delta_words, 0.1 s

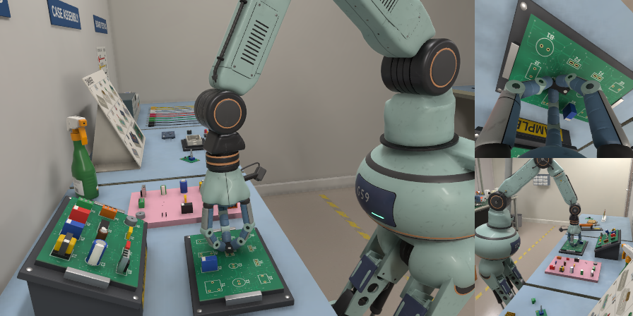R -28 364 614, 2 100 -3, 18 -3 -98, 9, tips 0 -11 145, 11 5 146, -12 6 145. Base. Camera 400, -1 31 95, 100 3 0

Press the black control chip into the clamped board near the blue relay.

R right 1 down 1 tipaway 0 close 9t500513493i479488486m520489487 B500500500
